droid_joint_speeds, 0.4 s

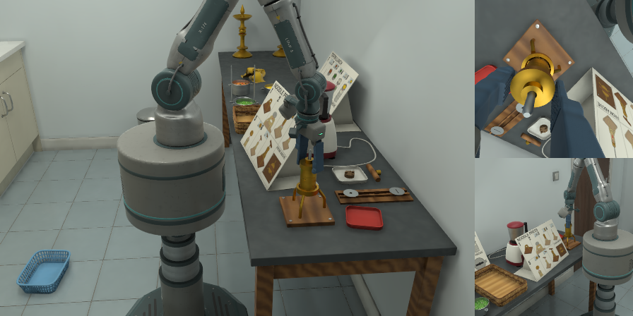R joints 24 25 130 13 28 -60, 399 -140 177, 0 11 -99, -41 91 10, 58. Torso joints 232. Base. Camera -17 -1344 825, 15 88 -45, 98 -17 -1

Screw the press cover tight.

[-0.01, 0.00, 0.01, 0.05, -0.04, 0.34, 0.49, 0.000, 0.000, 0.000, 0.000]
